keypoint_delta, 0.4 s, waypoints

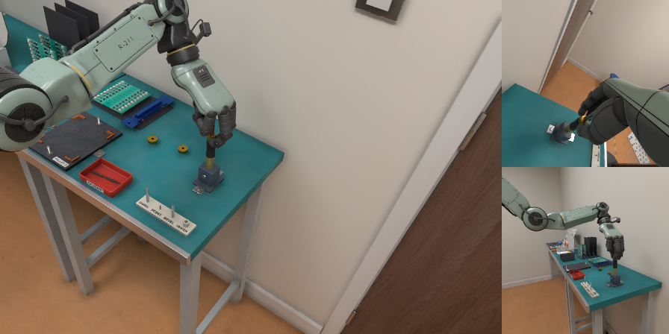R -17 552 674, 0 100 0, 74 0 -67, 16, tips 18 39 148, 31 73 150, 8 74 150, -14 52 67. Camera 702, 9 69 72, 99 -13 0

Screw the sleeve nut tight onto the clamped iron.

R500501499489500496510500505t501497500i499503500m500503500r500499506
